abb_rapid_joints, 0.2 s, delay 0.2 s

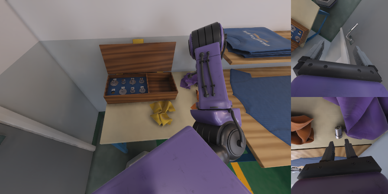R joints 125 22 -48 89 13 -28 66, 347 -713 55, -13 -45 -88, 96 -28 1, 34. L joints 157 -14 -45 65 77 -135 18, 471 351 491, 0 0 -100, 0 100 0, 94. Torso joints 699. Base. Head -31 54. Camera 112 -38 615, 50 -30 -81, -52 -85 0
T_ROB_R: MoveAbsJ [125.1,22.4,-47.7,88.8,13.0,-28.4,66.4], vmax, fine, tool0;
T_ROB_R: g_MoveTo 33.9;
T_ROB_L: MoveAbsJ [157.5,-14.5,-45.0,65.0,77.4,-135.1,18.0], vmax, fine, tool0;
T_ROB_L: g_MoveTo 94.0;
Set_torso [699.2];
Set_base [0.0,0.0,0.0];
Set_head [-31.4,54.3];

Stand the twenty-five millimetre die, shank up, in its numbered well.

T_ROB_R: MoveAbsJ [123.4,24.6,-45.2,85.4,17.3,-34.8,71.8], vmax, fine, tool0;
